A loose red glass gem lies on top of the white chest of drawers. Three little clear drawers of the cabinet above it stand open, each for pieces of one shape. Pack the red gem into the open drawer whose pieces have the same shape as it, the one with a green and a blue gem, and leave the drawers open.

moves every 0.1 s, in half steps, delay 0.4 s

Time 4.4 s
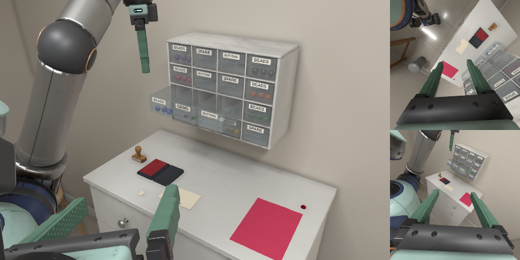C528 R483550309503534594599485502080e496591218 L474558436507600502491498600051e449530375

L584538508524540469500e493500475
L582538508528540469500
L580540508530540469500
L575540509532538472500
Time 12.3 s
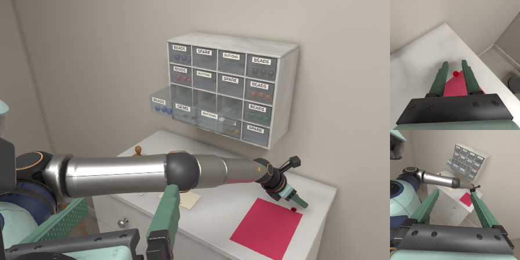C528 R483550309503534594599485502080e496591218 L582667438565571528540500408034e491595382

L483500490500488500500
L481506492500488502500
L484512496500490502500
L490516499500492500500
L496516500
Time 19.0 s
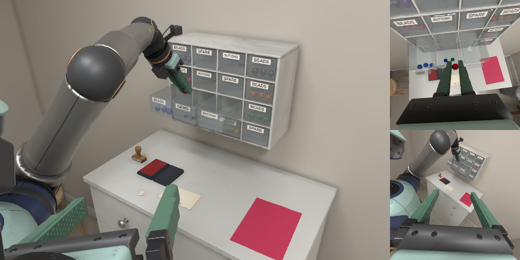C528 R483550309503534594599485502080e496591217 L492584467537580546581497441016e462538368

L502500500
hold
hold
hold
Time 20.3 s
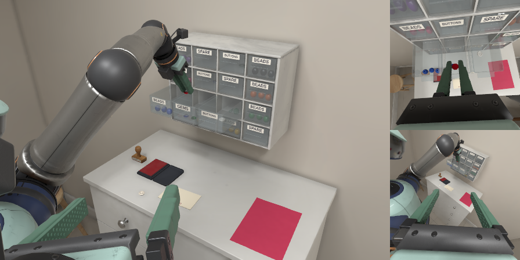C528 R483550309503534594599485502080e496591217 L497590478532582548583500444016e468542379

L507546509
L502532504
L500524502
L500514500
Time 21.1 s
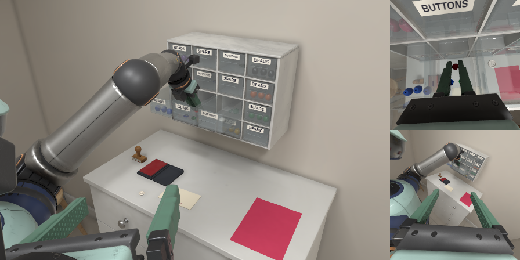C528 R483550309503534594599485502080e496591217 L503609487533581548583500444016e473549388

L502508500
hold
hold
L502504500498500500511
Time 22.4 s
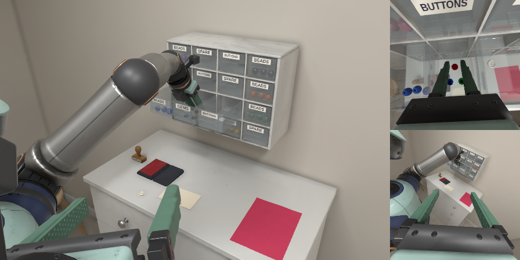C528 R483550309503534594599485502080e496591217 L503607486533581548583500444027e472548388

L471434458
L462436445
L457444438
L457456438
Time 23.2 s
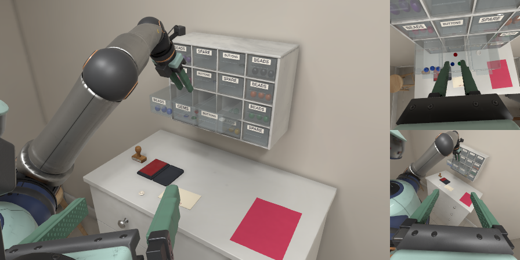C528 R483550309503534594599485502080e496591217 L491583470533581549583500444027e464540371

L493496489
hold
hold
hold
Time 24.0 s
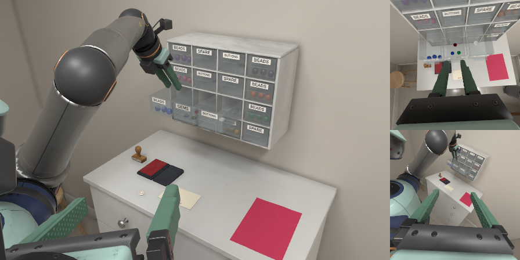C528 R483550309503534594599485502080e496591218 L486579462533581548583500444027e459537363

hold
hold
hold
hold
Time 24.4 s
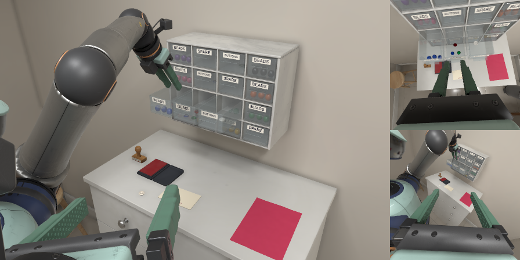C528 R483550309503534594599485502080e496591217 L486579462533581548583500444027e459537363

hold
hold
hold
hold
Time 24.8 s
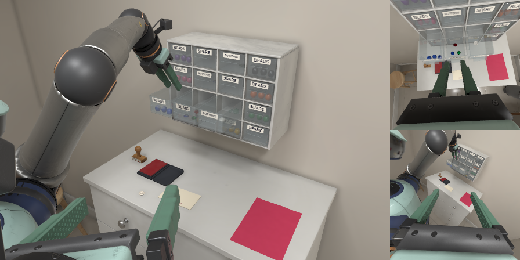C528 R483550309503534594599485502080e496591217 L486579462533581548583500444027e459537363

done
